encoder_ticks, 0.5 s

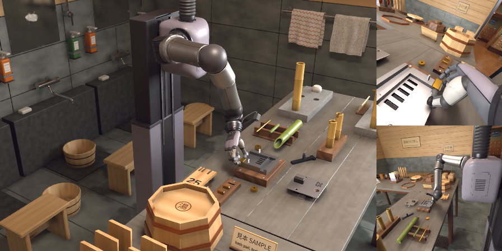R joints 104 26 28 122 50 83 29, 420 -202 47, 50 -2 -87, 1 -100 3, 18, tips 14 18 90, 14 61 92, 5 36 62, -8 34 55. Torso joints 822. Base. Camera 1026 -1450 874, -50 74 -44, 83 56 0
3231,2340,2364,3435,2614,2987,2382,18,14,18,90,14,61,92,5,36,62,-8,34,55,822,0,0,2048

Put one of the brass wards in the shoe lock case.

3230,2340,2364,3435,2614,2987,2382,13,14,20,90,14,57,91,5,36,62,-8,34,55,822,0,0,2048
